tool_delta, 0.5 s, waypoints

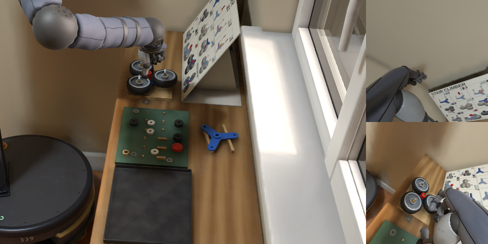R -39 912 1356, 0 100 0, 2 0 100, 21, tips 17 22 106, 17 74 108, 6 43 74, -10 40 66, -21 39 59. L 102 503 1655, 0 100 0, -97 0 -24, 96, tips 15 12 123, 21 -106 124, 4 -106 125, -13 -107 122, -28 -104 102. Camera 1815, 5 63 78, 100 -8 0

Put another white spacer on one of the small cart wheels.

R479424568500500566497t500501500i500496500m500501500r500500501l500500500 L500500500
